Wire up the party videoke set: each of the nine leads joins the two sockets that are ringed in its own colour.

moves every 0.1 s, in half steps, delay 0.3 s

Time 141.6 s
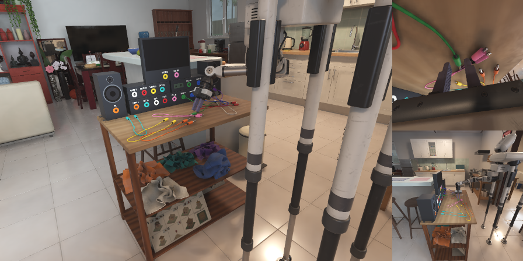C523 R493598546458585467562500421026e602541532

R497506498
hold
R498504499500498500474
hold
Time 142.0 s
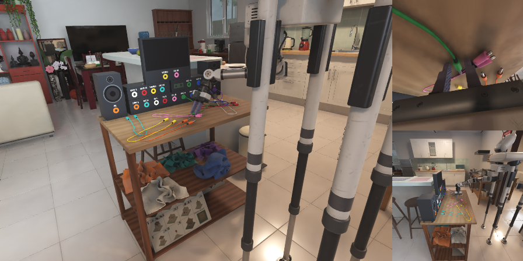C523 R492601545458585467561500421026e601544533

hold
hold
hold
hold
R497502500
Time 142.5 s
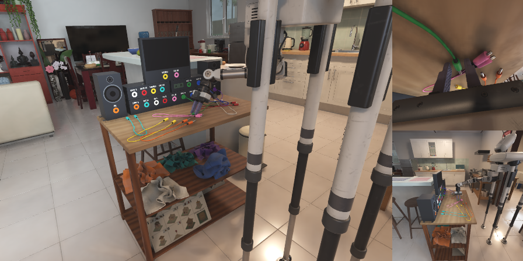C523 R492601544458585467562500422020e601544533

R499498502
R501490506500504500500e504488501
R505478511500508500500
R508468516500512500500
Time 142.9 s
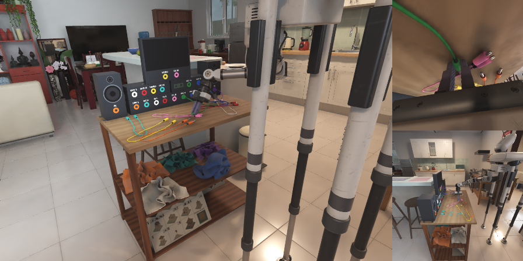C523 R492601544458585467562500422013e600544533

R509460521500518500500
R510454527500524500500
R507450532500532500500e521470495
R506452536500536500500e525468493
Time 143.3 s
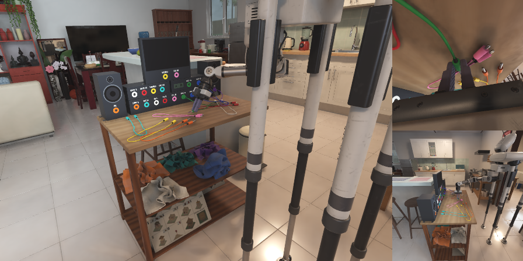C523 R493596547456585469557500418013e602541533

R504456542500540500500e518468496
R505464545500540500500e516476494
R504470550500540500500e512476497
R506474553502540501500e510478497
